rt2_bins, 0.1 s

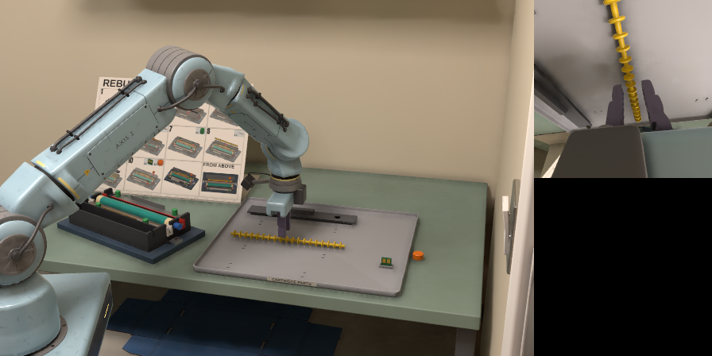R 533 404 821, 0 0 -100, -32 -95 0, 24. Base. Camera 447 -1078 1529, 3 93 -37, 100 -4 -2

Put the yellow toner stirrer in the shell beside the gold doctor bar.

0 129 127 124 128 128 128 169 128 128 128
